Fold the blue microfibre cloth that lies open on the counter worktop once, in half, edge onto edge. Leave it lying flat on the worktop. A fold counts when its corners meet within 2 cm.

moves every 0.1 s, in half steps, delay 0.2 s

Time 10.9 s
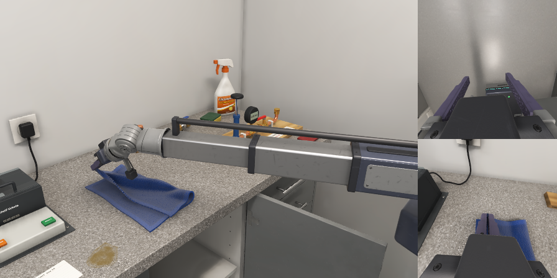C524 R411634497441562551566500575003e472595457 L575657213500600500427500568080e593595232

R503496498500500500500
hold
hold
R487510503495500494500
R474526502489500486500
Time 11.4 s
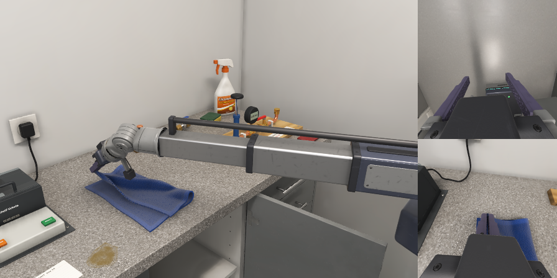C524 R410635497443565550566500575003e470595458 L575657213500600500427500568080e593595232

R472544504478498479500
R483548501473498478500
R496538501472496484500
R500524497479496489539
R503512498486498495500
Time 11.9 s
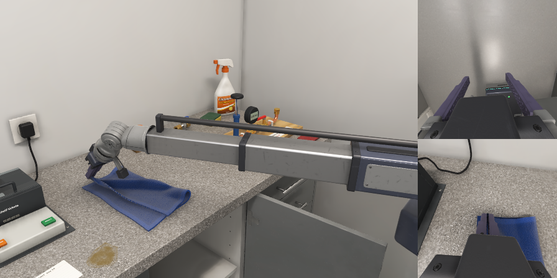C524 R406642497450576542565501576003e461595464 L575657213500600500427500568080e593595232

hold
hold
hold
hold
hold
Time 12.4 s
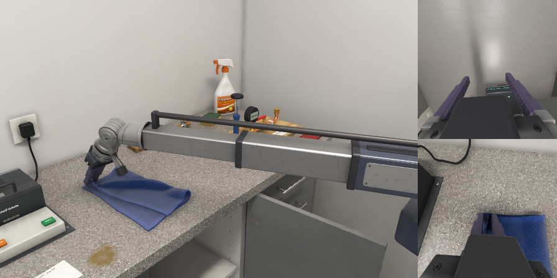C524 R406646497453582533564506576022e459595468 L575657213500600500427500568080e593595232

hold
hold
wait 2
R500486497508502504500
R502472493517502509500
R512456486527504515500
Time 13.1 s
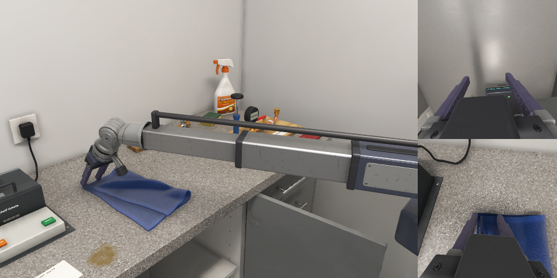C524 R406646497453582533565506576042e459595468 L575657213500600500427500568080e593595232

R528446478529504521484
R559446469526502520500
R589454464519500518500
R610470455511500511500
R613482450505500506500
